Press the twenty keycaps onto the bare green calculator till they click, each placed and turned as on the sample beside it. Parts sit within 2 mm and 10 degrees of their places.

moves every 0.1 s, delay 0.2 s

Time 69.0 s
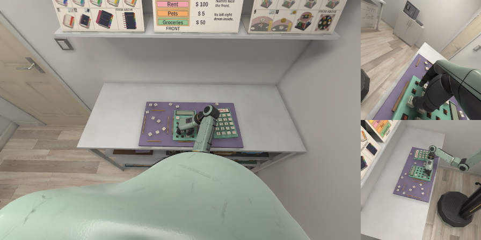C558 R506709354492600501400492505019t520530649i520583650m508552585r487548579e514658276

R498507500m500501502
R499507500
R500507499
Rt499500500
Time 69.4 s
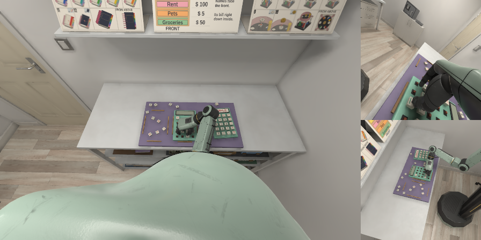C558 R504709354492600501400492505019t520529649i520583650m508552588r486549579e513658276

R499507500
R499506500
R499499500
R498492500500499502500t499499501i500501500
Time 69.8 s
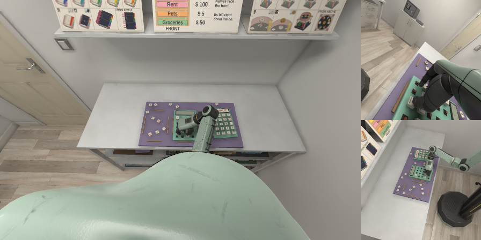C558 R505709354493600501400493505019t520530648i520583650m508553589r486549579e513659276

R493489503501493502500m499500501
R486491505502487501500t500499500
R475495509502484500500
R464497513502483500500
